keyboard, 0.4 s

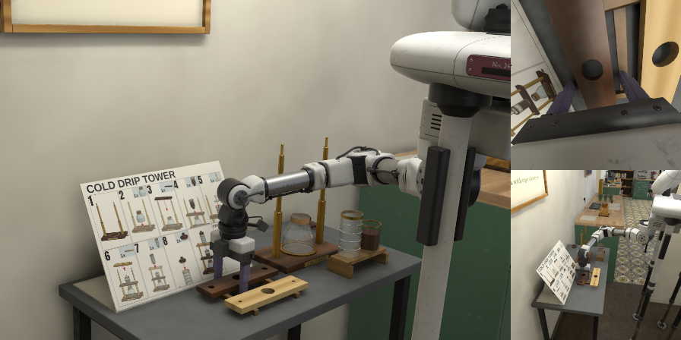R -30 656 1478, 0 100 0, 71 0 -71, 80. Base. Camera 679, 1 24 97, 100 -5 0

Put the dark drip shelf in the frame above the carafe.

> x33
